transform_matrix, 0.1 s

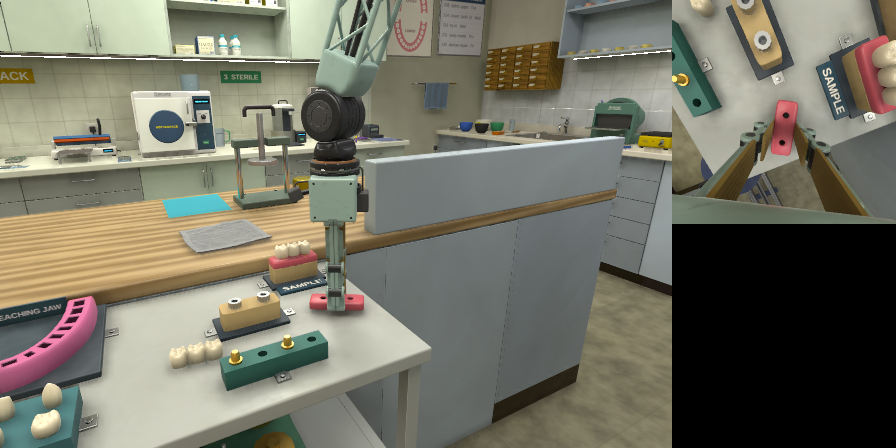R 620 337 35, 0 0 -100, 86 -52 0, 40. Camera -17 657 408, 85 -43 -31, -45 -89 -1
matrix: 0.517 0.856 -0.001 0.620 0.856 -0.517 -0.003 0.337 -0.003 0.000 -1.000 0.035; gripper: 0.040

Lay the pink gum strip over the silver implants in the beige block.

matrix: 0.491 0.871 0.000 0.622 0.871 -0.491 -0.002 0.351 -0.002 0.001 -1.000 0.064; gripper: 0.034
